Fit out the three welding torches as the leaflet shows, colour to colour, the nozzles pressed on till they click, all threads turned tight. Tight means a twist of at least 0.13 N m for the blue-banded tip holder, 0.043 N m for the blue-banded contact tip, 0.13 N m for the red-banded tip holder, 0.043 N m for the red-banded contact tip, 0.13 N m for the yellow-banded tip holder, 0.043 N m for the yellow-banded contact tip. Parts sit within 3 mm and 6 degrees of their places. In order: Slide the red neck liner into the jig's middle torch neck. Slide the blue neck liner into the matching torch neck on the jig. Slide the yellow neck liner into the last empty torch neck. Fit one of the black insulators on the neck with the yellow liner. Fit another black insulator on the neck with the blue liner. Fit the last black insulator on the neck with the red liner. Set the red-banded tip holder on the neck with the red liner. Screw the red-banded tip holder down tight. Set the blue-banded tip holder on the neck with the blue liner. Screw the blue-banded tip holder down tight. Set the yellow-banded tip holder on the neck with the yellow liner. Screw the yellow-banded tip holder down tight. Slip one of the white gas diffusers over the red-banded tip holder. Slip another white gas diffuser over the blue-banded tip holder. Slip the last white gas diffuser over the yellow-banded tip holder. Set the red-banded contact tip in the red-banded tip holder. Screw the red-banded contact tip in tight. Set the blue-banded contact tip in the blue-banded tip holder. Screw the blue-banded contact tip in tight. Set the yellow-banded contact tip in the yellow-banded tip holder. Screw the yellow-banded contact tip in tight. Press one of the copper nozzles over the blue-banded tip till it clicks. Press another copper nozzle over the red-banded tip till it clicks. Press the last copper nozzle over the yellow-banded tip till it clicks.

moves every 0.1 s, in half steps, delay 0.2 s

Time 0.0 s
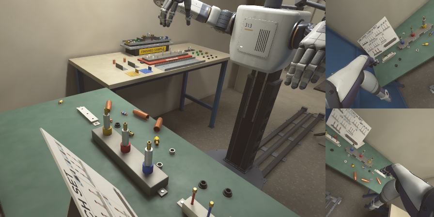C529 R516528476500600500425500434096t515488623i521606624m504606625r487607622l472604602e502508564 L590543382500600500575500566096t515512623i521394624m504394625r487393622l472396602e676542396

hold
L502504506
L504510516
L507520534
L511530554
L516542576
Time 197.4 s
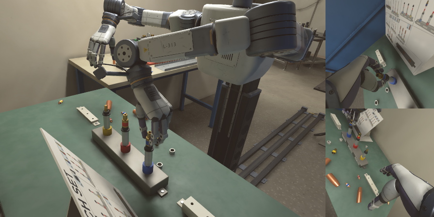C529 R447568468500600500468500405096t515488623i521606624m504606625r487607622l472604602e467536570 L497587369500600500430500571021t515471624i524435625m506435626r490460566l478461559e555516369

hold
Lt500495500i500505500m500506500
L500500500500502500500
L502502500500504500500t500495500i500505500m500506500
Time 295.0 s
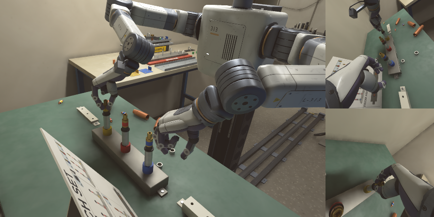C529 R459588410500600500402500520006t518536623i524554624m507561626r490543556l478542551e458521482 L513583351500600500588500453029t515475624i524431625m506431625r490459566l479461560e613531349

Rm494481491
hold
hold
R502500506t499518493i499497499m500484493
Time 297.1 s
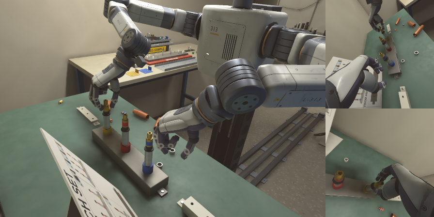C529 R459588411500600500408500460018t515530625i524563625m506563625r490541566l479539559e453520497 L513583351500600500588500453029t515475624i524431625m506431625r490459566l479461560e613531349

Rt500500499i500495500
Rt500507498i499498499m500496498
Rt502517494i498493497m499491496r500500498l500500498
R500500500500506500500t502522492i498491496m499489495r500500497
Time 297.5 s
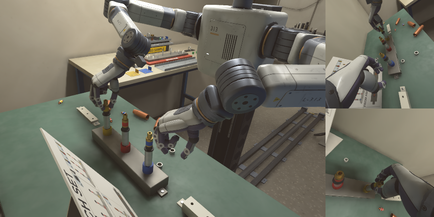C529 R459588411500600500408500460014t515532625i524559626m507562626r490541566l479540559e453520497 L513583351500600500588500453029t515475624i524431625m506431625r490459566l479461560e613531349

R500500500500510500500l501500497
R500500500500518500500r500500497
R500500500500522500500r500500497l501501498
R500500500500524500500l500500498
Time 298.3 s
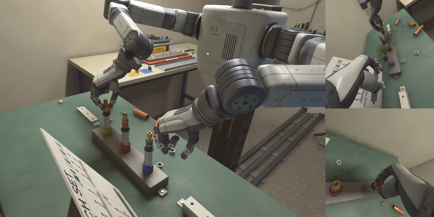C529 R459588411500600500402500481010t514535624i524558625m506561625r490540560l479540554e454520492 L513583351500600500588500453029t515475624i524431625m506431625r490459566l479461560e613531349

R500498500500524500500t505522492i498491497m500488495r500501498l500501498
R500500502500524500500t506524490i498490496m500486494r500501498
R500500502500524500500t507527488i497489495m499485493l500501499
R500498502500526500500t508527489i497490496l500501499
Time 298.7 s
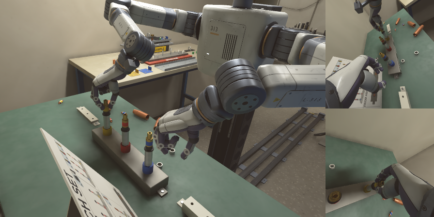C529 R459588411500600500400500498009t512535624i524557625m506562625r490541558l478541552e456520488 L513583351500600500588500453029t515475624i524431625m506431625r490459566l479461560e613531349

R500498502500526500500m499484493r499501499
R500498502500520500500t510526489
R500498504500512500500
R500500504500510500500e504494494
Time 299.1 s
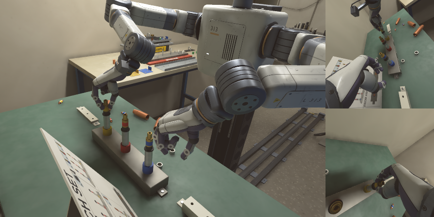C529 R459588411500600500401500515008t510536624i524557624m506562626r490542556l478542551e457522484 L513583351500600500588500453029t515475624i524431625m506431625r490459566l479461560e613531349

R500500504502510498500t512526489m498483492
R500498504502510498500
R500500502500500500500
hold
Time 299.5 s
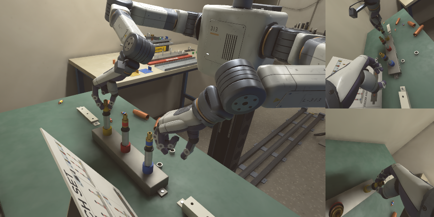C529 R459588411500600500402500522009t511536624i524557624m506562626r489543556l478542551e458521482 L513583351500600500588500453029t515475624i524431625m506431625r490459566l479461560e613531349

Rt513527489
hold
hold
Rt512526489m500484492 L500502502
Rt506513496i499495498m500492497 L500506512
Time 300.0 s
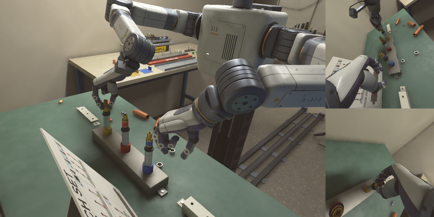C529 R459588411500600500402500521008t512536624i523556624m505562626r489543556l478542551e458521482 L513583351500600500588500453029t515475624i524431625m506431625r490459566l479461560e613531349

Rt500499500i500501500m499500500 L503514526500502500500
Rt500498500i500502500m499502500 L505528548
R500500502t500496500i500504500m500504500 L505544570500504500500
Rt502490500i500510500m500509499r500499502l500499502 L506556590500506500500
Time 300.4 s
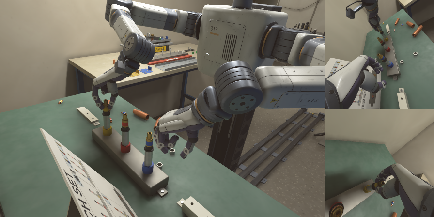C529 R459588411500600500402500521011t511534624i524558625m505563626r489543556l478542551e458521482 L513585355500600500588500452029t515475624i524431625m506431625r490459566l479461560e614531349

Rt503490500i500511500m501507499r500499504 L506562602500506500500
R500494500t503494500m501502499l501498506 L508564606500506500500e488510498
R500486500i500503500m501499500r500499506l501499503 L508568608
R500476500500498500500m500498500r500500504l501497504 L508564602500504502500
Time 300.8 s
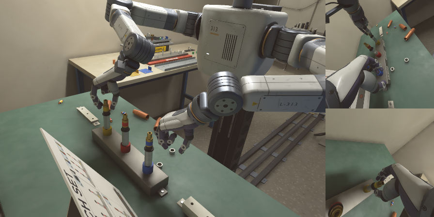C529 R459588411500600500402500521030t513525624i524568625m506571625r490542559l478541553e458521482 L515596373501600500586499449029t515475624i524431625m506431625r490459566l479461560e614535349

R498466500500494500500r500501503l501499503 L508564598502506502500
R498468504500484500500t501500500r500500502e494474520 L506556580
R494474506500472500500r500500502 L505548560500504500500
R490486510500458500500l500500501 L503534534
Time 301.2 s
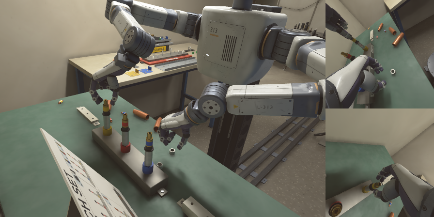C529 R459583411500600500402500518030t514524624i524570625m506569625r490542564l479539558e458520483 L516609393500600500584500446029t515475624i524431625m506431625r490459566l479461560e609538348

R488498512500448500500r500499501l500500501 L500522516
R488502514500440500500 L500510504
R488504514500438500500r500499501e481496570
R488504514500438500500
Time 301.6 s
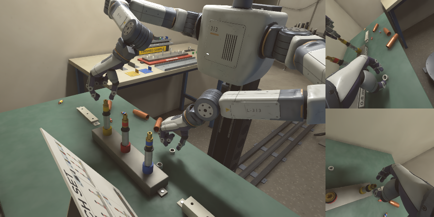C529 R457580413500600500401500487030t515524624i524569625m506569625r490541565l479539559e455517492 L517616400500600500583500445029t515475624i524431625m506431625r490459566l479461560e605541349

R488504512498438500500
R488506514498438498500
R488506514500438498500
R486504514500436500500e495510564
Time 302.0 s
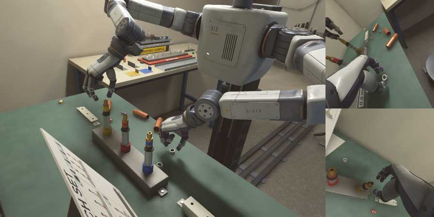C529 R455581416500600500416500446030t515524624i524569625m506569625r490540566l479539559e452517506 L517616400500600500583500445029t515475624i524431625m506431625r490459566l479461560e605541349

R488504512500438500500e497508558
R488504512498444500500e499510550
R490504510498452500500e501508534
R492504508500466500500
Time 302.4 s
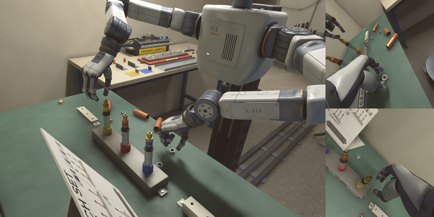C529 R452582418500600500447500415030t515524624i524569625m506569625r490540566l479539559e450520519 L517616400500600500583500445029t515475624i524431625m506431625r490459566l479461560e605541349

R494500504500478500500
R498500502500488500500
hold
hold
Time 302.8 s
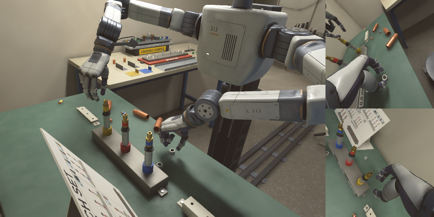C529 R451583420500600500467500406030t515524624i524569625m506569625r490540566l479539559e450521524 L517616400500600500583500445029t515475624i524431625m506431625r490459566l479461560e605541349

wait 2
L500506500
L500512500
L500520500
L498526500
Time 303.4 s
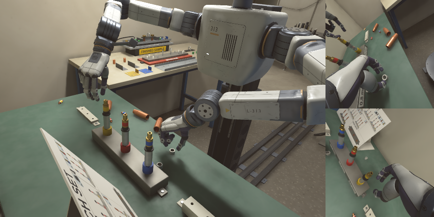C529 R451583420500600500468500405030t515524624i524569625m506569625r490540566l479539559e450521525 L517616400500600500583500445029t515475624i524431625m506431625r490459566l479461560e605541349

L498524500
L500516500
L502508500
hold
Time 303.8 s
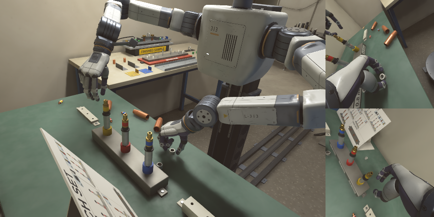C529 R451583420500600500468500405030t515524624i524569625m506569625r490540566l479539559e450521525 L517621400500600500583500445029t515475624i524431625m506431625r490459566l479461560e604544349

L500500500
hold
Lt500496500i500505500m500504500
hold
Li500505500m500504500
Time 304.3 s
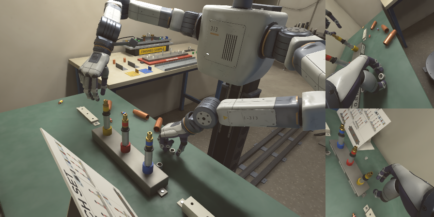C529 R451583420500600500468500405030t515524624i524569625m506569625r490540566l479539559e450521525 L517622400500600500583500445029t515475624i524431625m506431625r490459566l479461560e604544349

Lt500497500i500505500m500504500
Lt500497500i500505500m500504500
Lt500497500i500505500m500504500
Lt500497500i500505500m500505500
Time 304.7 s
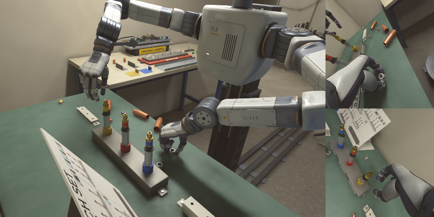C529 R451583420500600500468500405030t515524624i524569625m506569625r490540566l479539559e450521525 L517622400500600500583500445018t515471624i524438625m506437625r490459566l479461560e604544349

Lt500501500i500501500m500505500
Lt500498500i500502500m500500499
Lt500493498i499503499m500501499r500500499l500500499
Lt501490497i499504498r500500497l500500497
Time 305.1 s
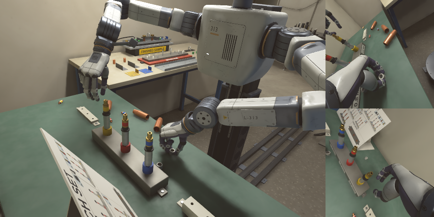C529 R451583420500600500468500405030t515524624i524569625m506569625r490540566l479539559e450521525 L517622400500600500583500445015t515471625i524441626m506441626r490459566l479461560e604544349

Lt501492498m500502499
Lt501492498i499505498m500504498r500500497l501500497
Lm500505498r500500497l501499497
Li499506499
